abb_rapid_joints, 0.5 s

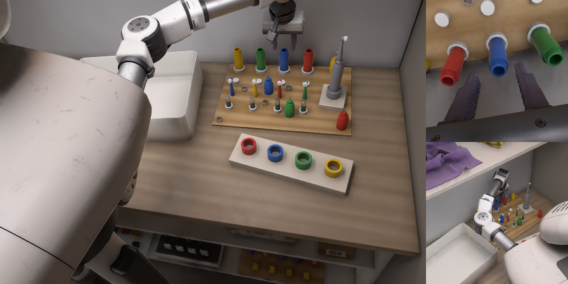R joints -23 94 90 72 97 84 120, 897 -135 122, 22 3 -97, -19 98 -1, 44. Torso joints 628. Base. Camera 52 -391 800, 51 36 -78, 40 -90 -16
MoveAbsJ [-22.8,93.6,90.1,71.7,97.3,83.9,119.7], vmax, fine, tool0;
g_MoveTo 44.0;
Set_torso [627.6];
Set_base [0.0,0.0,0.0];

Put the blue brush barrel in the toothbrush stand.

MoveAbsJ [-21.6,89.5,93.2,68.6,100.1,79.2,120.9], vmax, fine, tool0;
Set_base [-0.3,0.1,0.0];
